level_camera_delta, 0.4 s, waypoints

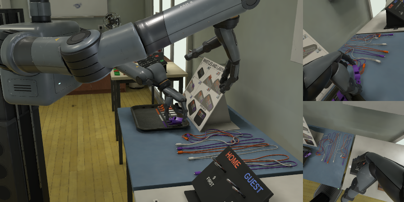R 146 173 825, -57 74 35, 79 61 0, 96, tips 17 -13 122, 29 106 123, 6 107 125, -18 107 121. L 103 479 1286, -2 98 -19, -94 4 34, 39, tips 16 -9 123, 27 -84 125, 6 -44 71, -13 -40 63. Base. Camera 558, 0 30 95, 100 1 0

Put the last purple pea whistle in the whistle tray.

R500500500500500500500t500500500i500500500m500500500r500500500 L494502606466450507497t500498500i500502500m500500500r500500500 B500500500
